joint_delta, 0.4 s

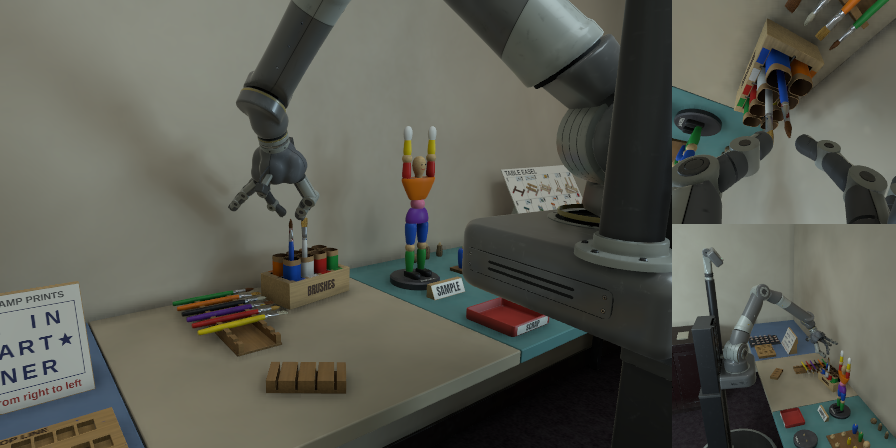R joints -58 39 -35 98 -27 43 -9, 665 201 223, 43 -34 -83, 73 68 10, 23, tips 0 -24 176, 30 125 157, 0 22 179, -30 123 158. Torso joints 746. Base. Camera -312 593 403, 87 -45 -20, -46 -89 0

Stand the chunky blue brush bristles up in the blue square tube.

R550453548535510436418501t500499500i500500500m500499500r500502498 B500500500
